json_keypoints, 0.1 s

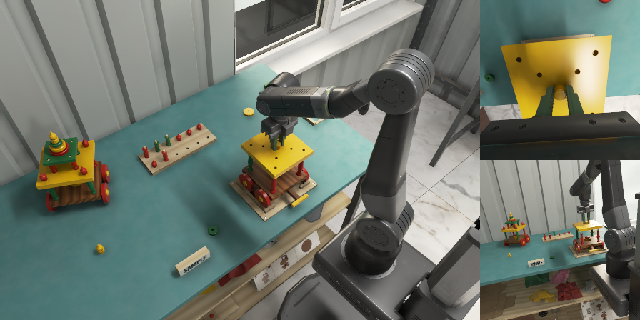R 459 12 217, 0 0 -100, -6 -100 0, 21. Base. Camera -104 663 1131, 49 -43 -76, -66 -75 0
{"arm": {"points": [458.9, 12.4, 336.6, 460.2, 32.8, 216.6, 457.9, -8.5, 216.7]}, "base": [0.0, 0.0, 0.000]}

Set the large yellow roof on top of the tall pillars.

{"arm": {"points": [459.5, 12.4, 330.2, 460.4, 26.6, 210.2, 458.8, -2.2, 210.3]}, "base": [0.1, 0.0, 0.000]}
